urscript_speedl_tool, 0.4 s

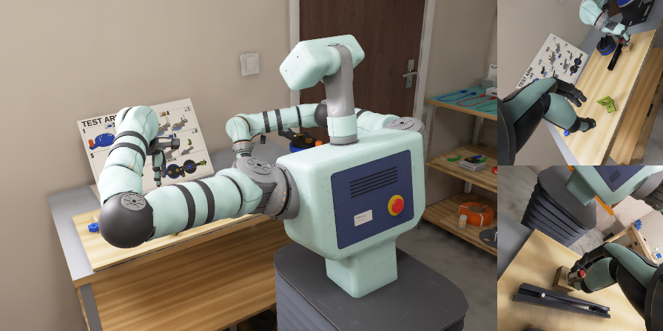R -24 635 1244, 0 100 0, 17 0 -98, 7, tips 13 28 105, 20 48 106, 5 48 105. L -249 463 984, 1 100 0, 8 0 -100, 32, tips 12 -17 105, 20 -62 106, 6 -62 105. Base. Camera 692, -2 41 91, 100 5 0

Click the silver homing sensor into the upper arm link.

speedl(in_tool([0.000, 0.001, -0.052, 0.00, 0.00, 0.00]), a=5) # right
rq_move(255) # right
set_thumb([0.004, 0.026, -0.011]) # right
set_index([-0.002, -0.011, -0.005]) # right
set_middle([0.000, -0.010, -0.006]) # right
speedl(in_tool([0.000, 0.000, 0.000, 0.00, 0.00, 0.00]), a=5) # left
rq_move(151) # left
set_thumb([0.000, 0.000, 0.000]) # left
set_index([0.000, 0.000, 0.000]) # left
set_middle([0.000, 0.000, 0.000]) # left
set_base([0.000, 0.000, 0.000])
